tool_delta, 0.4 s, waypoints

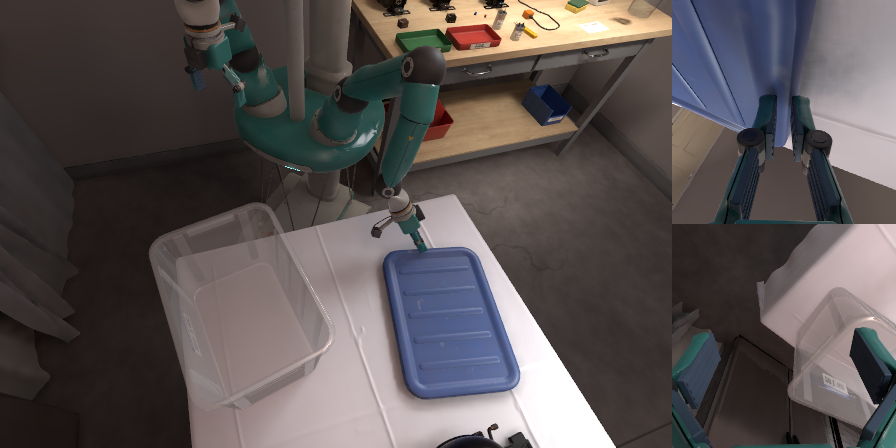R -223 505 671, 0 100 0, 89 0 -46, 96. L 301 896 549, 54 79 -29, -8 39 92, 11. Camera 934, 5 82 57, 100 -6 0

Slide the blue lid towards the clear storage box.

R499501500 L501500503500500500489
